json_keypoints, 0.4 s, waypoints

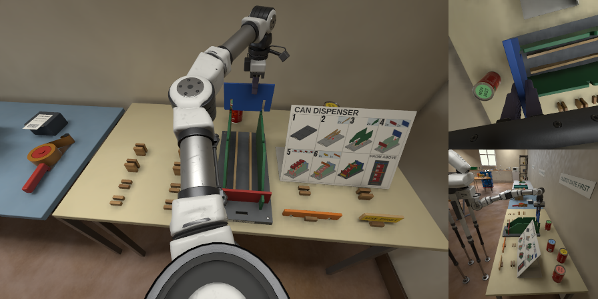R 882 -179 274, 0 -2 -100, -98 18 0, 9. Base. Head -5 48. Camera 249 -7 650, 67 -6 -74, -9 -100 0
{"arm": {"points": [881.9, -177.1, 393.9, 895.7, -182.0, 274.0, 867.6, -176.9, 273.9]}, "base": [0.0, 0.0, 0.000], "head": [-0.089, 0.838]}

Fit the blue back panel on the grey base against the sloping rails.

{"arm": {"points": [879.1, -177.6, 319.3, 888.1, -179.1, 199.2, 868.0, -175.7, 199.4]}, "base": [0.1, 0.0, 0.000], "head": [-0.090, 0.838]}
